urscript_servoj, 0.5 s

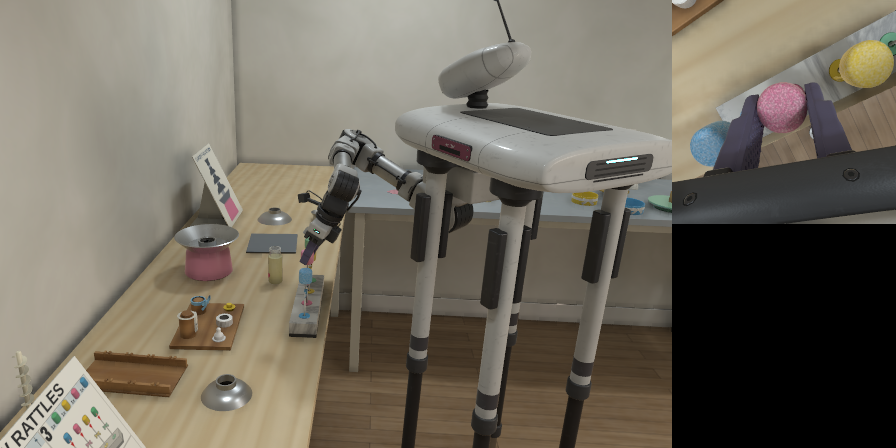R joints -20 110 -78 132 -90 94 109, 299 402 178, 30 30 -91, 71 -71 0, 33. Torso joints 645. Base. Camera -985 981 793, 83 -43 -35, -45 -89 2
servoj([-0.3558, 1.9219, -1.3535, 2.3104, -1.5748, 1.6320, 1.9070])
rq_move(179)
set_torso([0.645])
set_base([0.000, 0.000, 0.0000])

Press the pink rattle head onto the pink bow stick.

servoj([-0.3656, 1.8964, -1.4284, 2.3294, -1.6425, 1.5987, 1.9322])
rq_move(255)
set_base([0.000, 0.000, -0.0003])
